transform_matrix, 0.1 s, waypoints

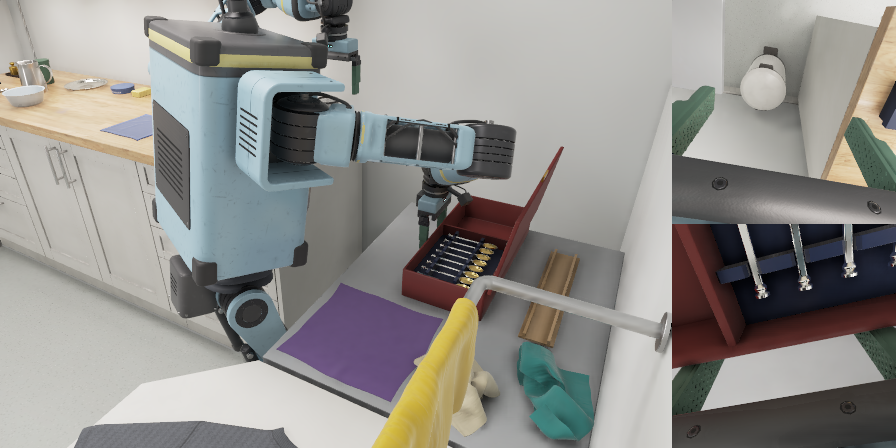R 429 -150 51, 1 0 -100, -89 -45 -1, 109. L 331 154 387, 0 0 -100, -41 91 0, 110. Base. Camera -370 -987 750, 45 74 -50, 85 -53 -2
right matrix: 0.450 -0.893 0.006 0.429 -0.893 -0.450 0.002 -0.150 0.001 -0.006 -1.000 0.051; gripper: 0.109
left matrix: -0.912 -0.410 0.002 0.331 -0.410 0.912 -0.002 0.154 -0.001 -0.002 -1.000 0.387; gripper: 0.110
base: 0.000 0.000 0.000

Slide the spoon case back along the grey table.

right matrix: 0.456 -0.890 0.010 0.434 -0.890 -0.456 -0.002 -0.161 0.007 -0.008 -1.000 0.050
left matrix: -0.916 -0.400 0.001 0.332 -0.400 0.916 0.000 0.152 -0.001 -0.001 -1.000 0.387
